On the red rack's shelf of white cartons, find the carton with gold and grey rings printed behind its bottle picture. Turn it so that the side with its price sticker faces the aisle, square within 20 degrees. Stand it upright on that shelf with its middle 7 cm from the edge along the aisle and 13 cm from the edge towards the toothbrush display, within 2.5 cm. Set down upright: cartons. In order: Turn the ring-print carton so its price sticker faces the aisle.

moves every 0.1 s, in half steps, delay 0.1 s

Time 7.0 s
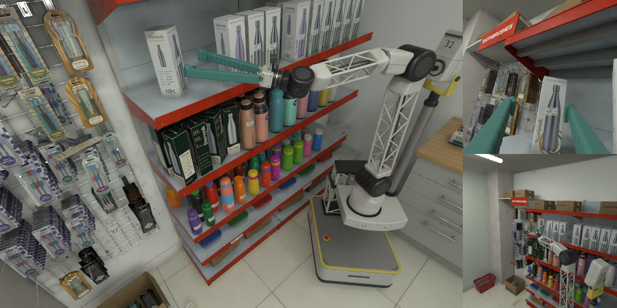C538 R456574494405481524526496597134e679598505

R498496517497508504500
hold
hold
hold
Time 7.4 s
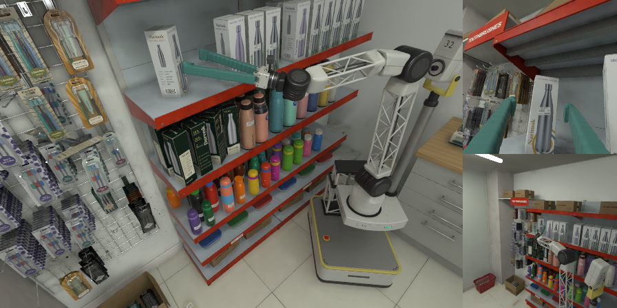C538 R455573499407479531531500595134e676599504

R493504504
R484510509
R470518517
R462522522
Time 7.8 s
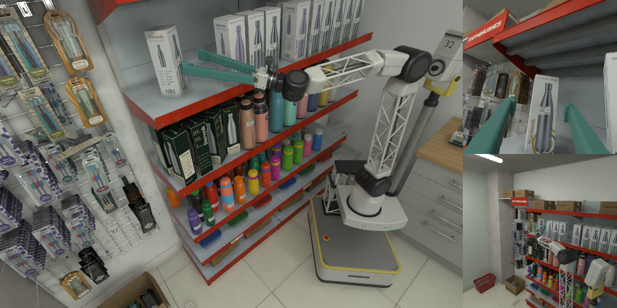C538 R454574499407479531531500595134e675599504

R449522528
R440520532
R429512533
R427500530
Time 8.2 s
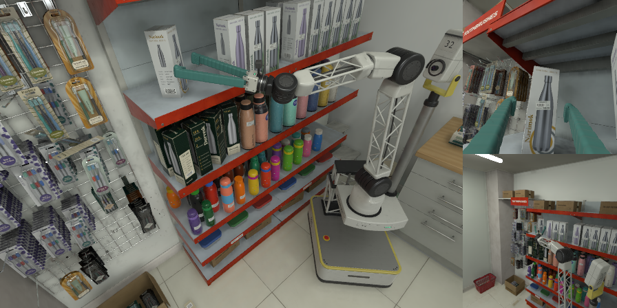C538 R443579505407479531531500595134e667600503

R428490527
R432486522
R442486519
R452488516499500503460
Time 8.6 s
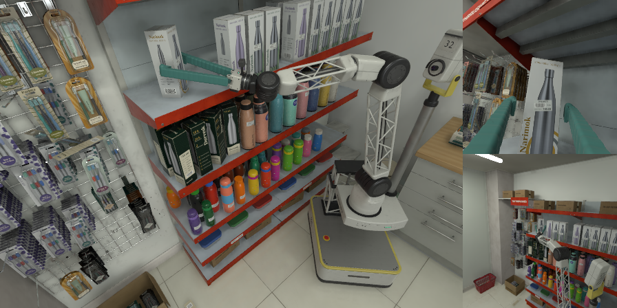C538 R428578511407480531532500595134e653602502

R467488511
R479494507
R492496502
hold
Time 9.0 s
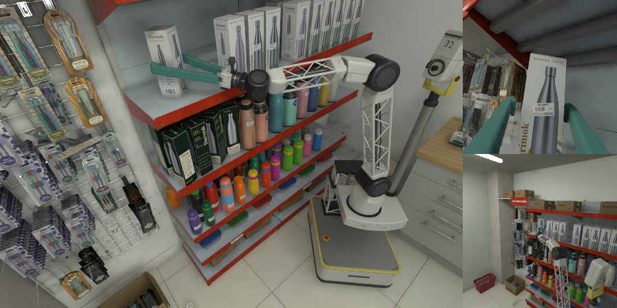C538 R420576513407479531532500595132e645604501

R500500500
hold
hold
hold
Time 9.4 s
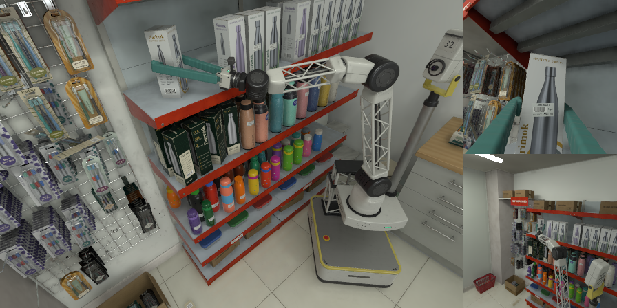C538 R420576514407479531532500595099e645604501

hold
hold
R501488497500502500500
R503478494500506500500
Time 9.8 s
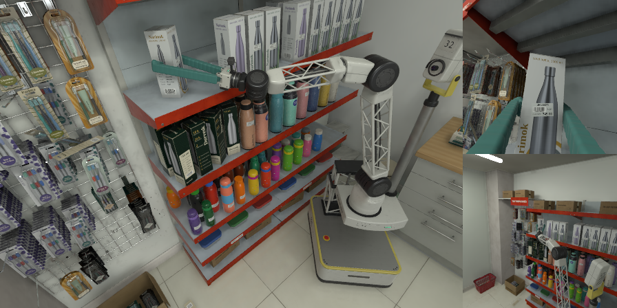C538 R420576514407479531532500595097e644604501

R508472482500516500500
R512476473500526500500
R511488462500532500500
R515490462501538502500
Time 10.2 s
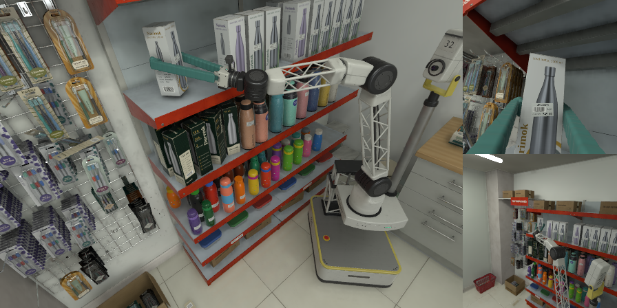C538 R421572510411480540541500591097e640606497

R516494459501540502500
R518498458501540502500
R517496461502538503500
R515496462502536503500
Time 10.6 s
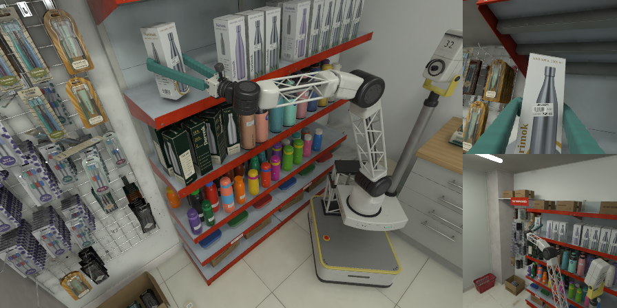C538 R424571502424481562564500577097e622614482

R515498466502534503500
R515496469502532503500
R513496474503526505500
R509498479505520504500
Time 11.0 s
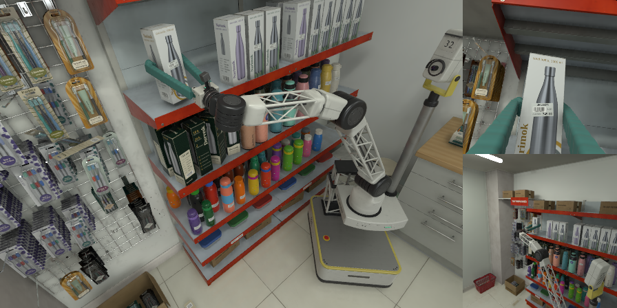C538 R427571494442482580581499559097e596632462

R510494490505514504500
hold
hold
hold
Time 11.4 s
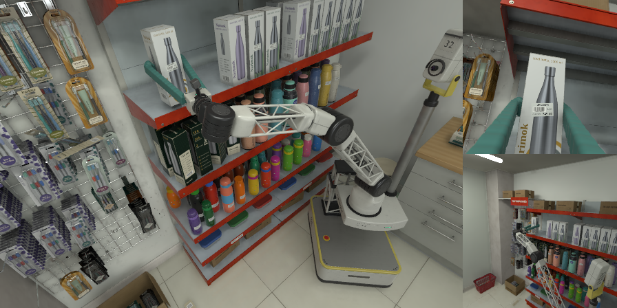C538 R428571491448480583585500552097e590638458

hold
hold
hold
R503496501
hold
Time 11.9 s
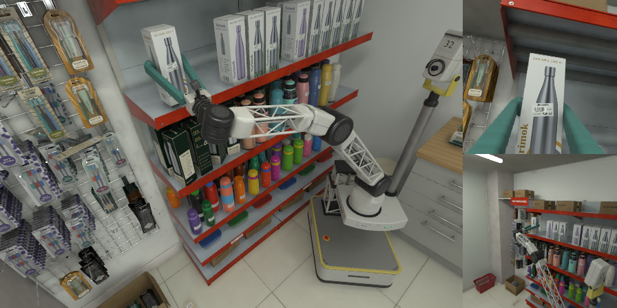C538 R428571492449479583585500552097e590638458

hold
hold
R503504501
R503510501
R503514501
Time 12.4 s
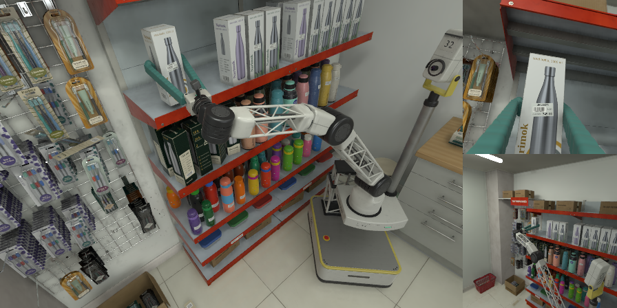C538 R428571492449479583585500552097e590638458

R500516500
R501514502
R501510502497500499500
hold
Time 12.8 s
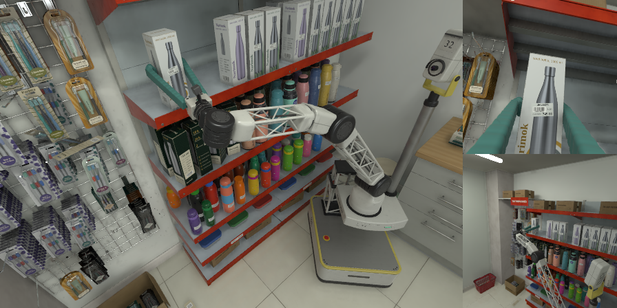C538 R428575492449478583585500552097e592636459

hold
hold
R502500499500500500515
hold
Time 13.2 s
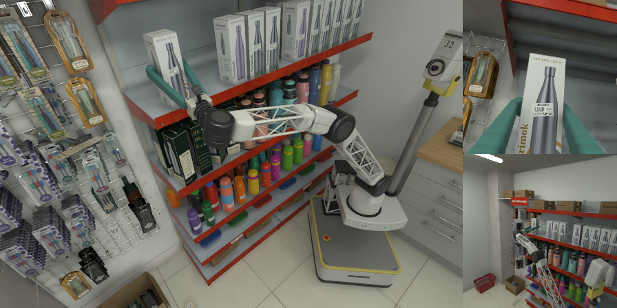C538 R428576492449479583585500552097e592636459

hold
hold
hold
hold
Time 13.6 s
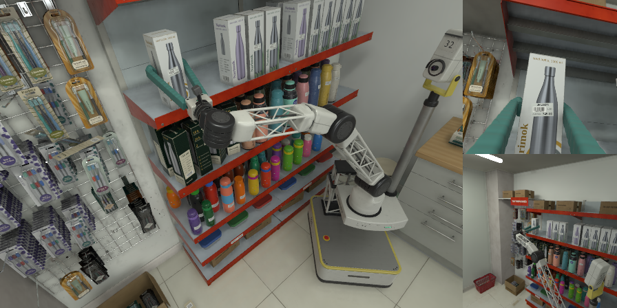C538 R428576492449479583585500552104e592636459

hold
hold
R504500495500500500522
R510500485
R518498471
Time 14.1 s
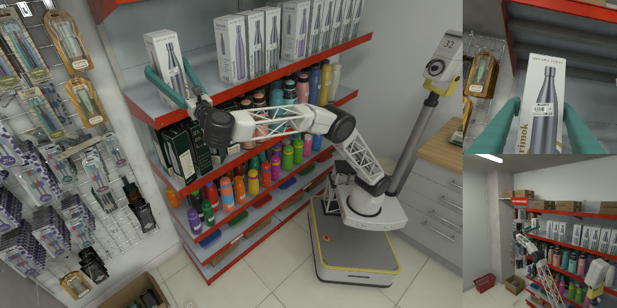C538 R429576492449479583585500552112e592636459

R526498460
R535498448
R542498433
R546498423
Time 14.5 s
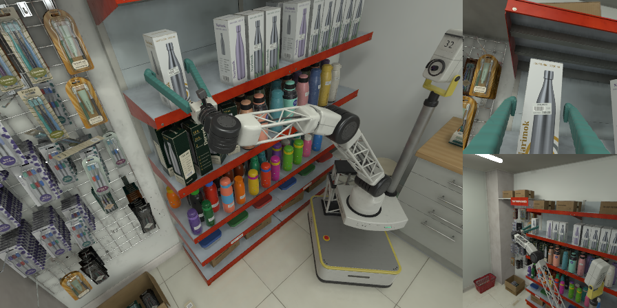C538 R433576484449479583585500552134e595635456

R550500421
R550500421
R548498422
R541500431
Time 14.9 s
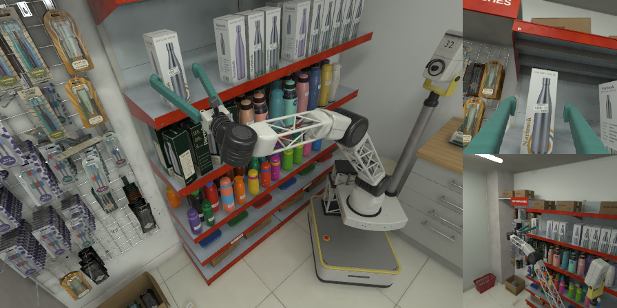C538 R444576467448479583585500553134e600635448

R538498444
R529500458
R518500471
R509500483
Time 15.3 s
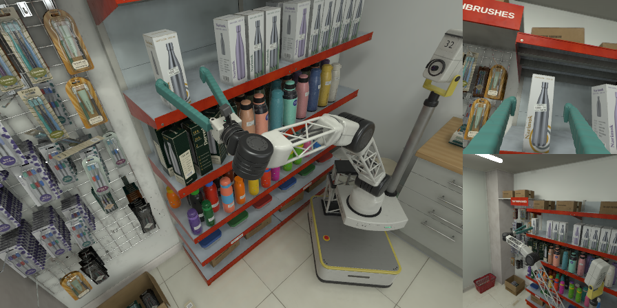C538 R451576455448479583585500553134e603636442

R503500494
hold
R500500500
hold
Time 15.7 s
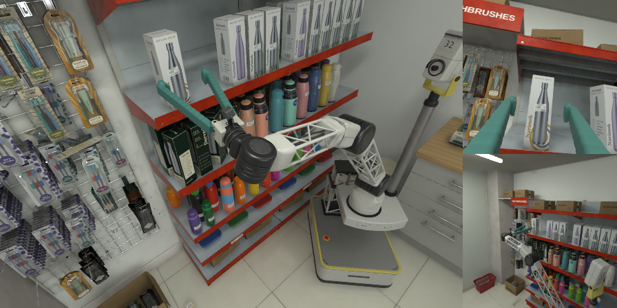C538 R453576452449479583585500552134e603637440

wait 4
R500500500
hold
hold
R500498500
hold
hold
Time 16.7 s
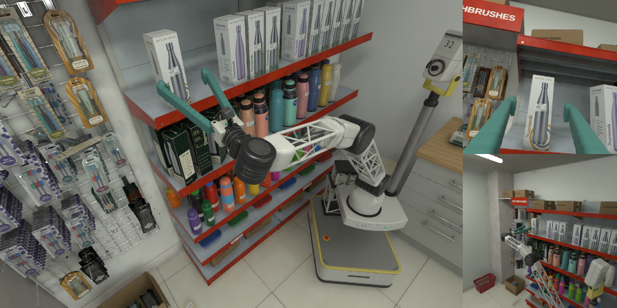C538 R452576452449479583585500552134e603637440

hold
hold
hold
hold
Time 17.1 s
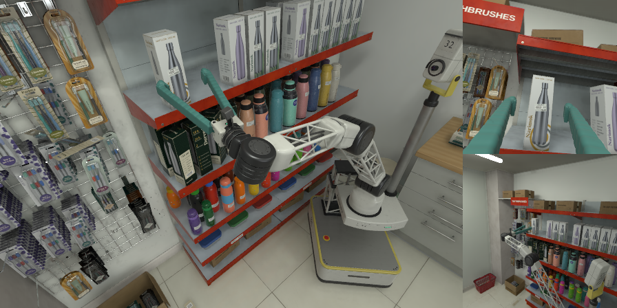C538 R452576452449479583585500552134e603637440

hold
hold
hold
hold
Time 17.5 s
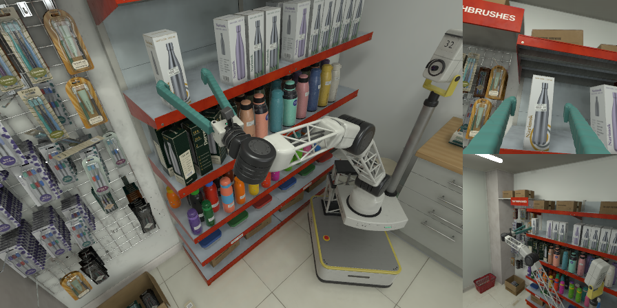C538 R452576452449479583585500552134e603637440

done
